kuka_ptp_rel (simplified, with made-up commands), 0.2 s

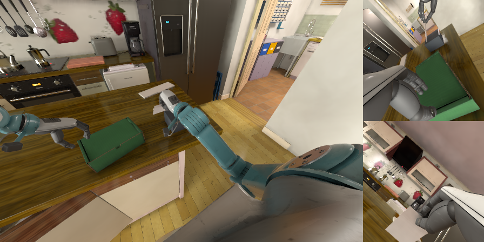R joints 15 19 -15 131 -10 -59 28, 523 -207 211, 74 0 -67, 67 0 74, 0, tips 15 41 123, 20 51 125, 5 51 124. L joints 65 28 -46 73 78 -76 -33, 567 145 137, 2 -3 -100, -44 90 -4, 40, tips 15 -19 124, 21 -74 126, 4 -74 126. Torso joints 472. Base. Head -32 43. Camera 96 -43 520, 63 -39 -68, -52 -85 0

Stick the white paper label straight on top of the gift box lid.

R: PTP_REL {A1 2.82, A2 -5.50, A3 -5.25, A4 -3.83, A5 -4.54, A6 0.21, A7 -0.56}
L: PTP_REL {A1 0.54, A2 -0.20, A3 0.23, A4 -2.10, A5 -0.32, A6 0.34, A7 -0.50}
L: GRIP(39.9)
